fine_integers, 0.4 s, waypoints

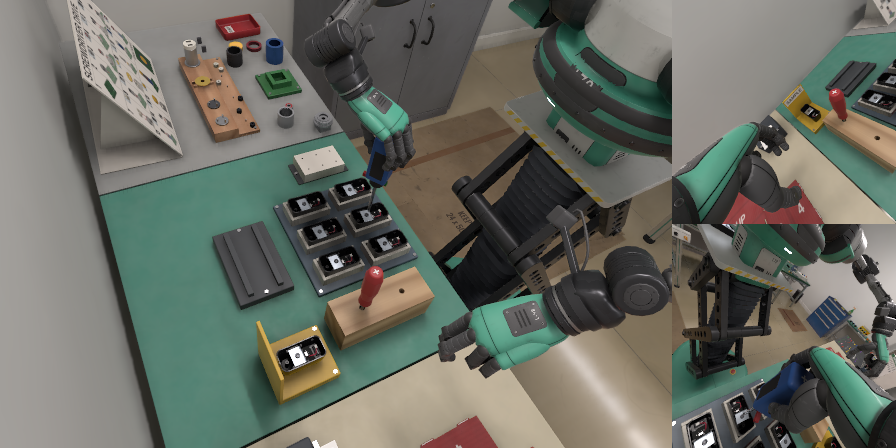R 367 -127 1004, -8 8 -99, -57 81 12, 36, tips 17 22 124, 22 73 126, 4 73 125, -13 66 122, -27 67 109. L 441 242 1007, -1 -3 -100, -97 26 0, 54, tips 15 -12 124, 23 -81 125, 6 -81 126, -10 -40 66, -21 -40 59. Base. Camera 775 337 1584, -35 -49 -80, -89 45 11
36718,-12661,100420,9367,-29403,-1631,3569,1688,2204,12387,2242,7252,12573,358,7293,12522,-1322,6580,12152,-2719,6704,10911,44137,24157,100692,18938,-24761,222,5379,1507,-1223,12433,2349,-8094,12512,613,-8110,12553,-982,-3991,6608,-2097,-3952,5949,0,0,0

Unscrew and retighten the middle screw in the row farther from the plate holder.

36722,-12654,100520,9340,-29415,-1627,2062,1818,6292,10692,2021,4684,11754,371,5820,12036,-1220,6261,12048,-2712,6691,10909,44169,24198,100676,18938,-24762,224,5388,1513,-1166,12433,2348,-8111,12514,610,-8114,12549,-984,-3992,6606,-2073,-3953,5963,15,-2,5
